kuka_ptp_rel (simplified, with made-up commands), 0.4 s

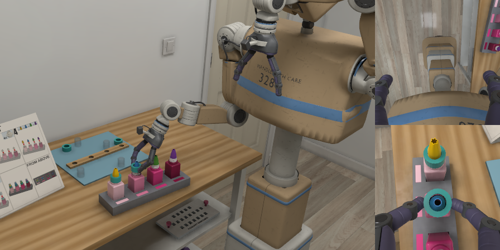R joints -5 -10 16 114 15 -73 67, 393 -366 136, 53 -12 -84, -21 -98 0, 33, tips 0 -25 146, 0 24 146. L joints 155 -6 -110 89 -60 65 -78, 283 19 549, 0 0 -100, 0 -100 0, 126, tips 0 75 146, 0 -74 147. Torso joints 725. Base. Camera 1281 675 973, -66 -61 -44, -70 71 7

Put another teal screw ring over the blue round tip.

R: PTP_REL {A1 0.15, A2 -1.07, A3 1.34, A4 -1.27, A5 -1.35, A6 1.50, A7 -0.30}
R: GRIP(18.2)
